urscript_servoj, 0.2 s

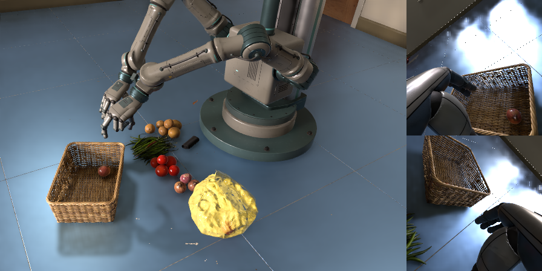R joints 144 21 1 108 -23 -1 -6, 576 -246 134, 0 0 -100, 98 20 0, 93, tips 15 -10 122, 21 103 119, 4 105 123, -13 105 119, -28 101 98. L joints 127 -4 37 73 92 40 -112, 680 -54 213, 11 -8 -99, -99 -2 -11, 80, tips 15 0 122, 24 -95 122, 7 -95 123, -9 -31 78, -18 -32 70. Torso joints 21. Camera 1103 843 926, -54 -59 -60, -77 64 7
servoj([2.5211, 0.3708, 0.0088, 1.8928, -0.3936, -0.0182, -0.1098]) # right
rq_move(0) # right
set_thumb([0.015, -0.010, 0.122]) # right
set_index([0.021, 0.103, 0.119]) # right
set_middle([0.004, 0.105, 0.123]) # right
set_ring([-0.013, 0.105, 0.119]) # right
set_little([-0.028, 0.101, 0.098]) # right
servoj([2.2107, -0.0726, 0.6394, 1.2778, 1.6026, 0.7063, -1.9627]) # left
rq_move(35) # left
set_thumb([0.015, 0.000, 0.122]) # left
set_index([0.024, -0.095, 0.122]) # left
set_middle([0.007, -0.095, 0.123]) # left
set_ring([-0.009, -0.031, 0.078]) # left
set_little([-0.018, -0.032, 0.070]) # left
set_torso([0.021])

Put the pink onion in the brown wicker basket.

halt
